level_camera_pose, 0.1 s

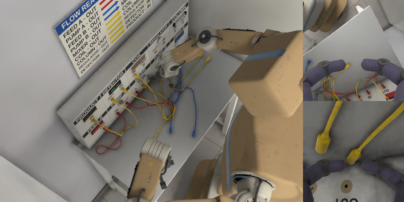R -79 1378 948, -26 85 46, -87 0 -49, 22, tips 0 -20 130, 0 19 130. L -77 1158 363, -5 99 13, -94 0 -33, 22, tips 0 20 130, 0 -19 131. Base. Camera 1390, -7 86 50, 100 9 0
R480844487474585546413500451022t500500500i500500500 L481790341495599513406500467022t500500500i500500500 B500500500

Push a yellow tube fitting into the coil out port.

R481846486474585546413500451022t500499500i500501500 Lt500501500
